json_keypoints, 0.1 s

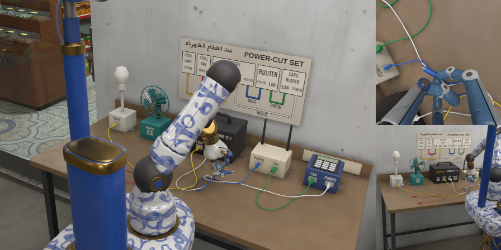R 469 -35 76, 21 -31 -93, -55 75 -37, 14, tips 0 28 100, 8 2 135, -9 2 136. Base. Camera -720 -562 894, 78 46 -43, 52 -85 4
{"arm": {"points": [444.2, 2.2, 187.2, 478.3, -47.4, 82.0, 459.7, -22.1, 69.5], "thumb": [0.0, 27.8, 99.9], "index": [7.8, 1.6, 135.0], "middle": [-8.7, 1.9, 135.9]}, "base": [0.0, 0.0, 0.000]}

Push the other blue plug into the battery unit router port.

{"arm": {"points": [457.8, 12.1, 188.4, 498.1, -21.5, 80.0, 483.4, -10.0, 72.8], "index": [-1.5, 1.3, 129.6], "middle": [0.1, 0.7, 130.7]}}
